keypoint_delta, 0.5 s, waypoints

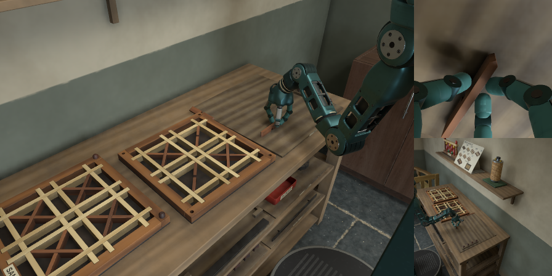R 272 708 1048, 0 100 0, 72 0 -70, 15, tips 0 -23 152, 11 6 152, -11 6 152. Base. Camera 745, 0 60 80, 100 0 0

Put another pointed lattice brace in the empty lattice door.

R500500500511500489489500511t500510500i495497499m506497499 B500500500
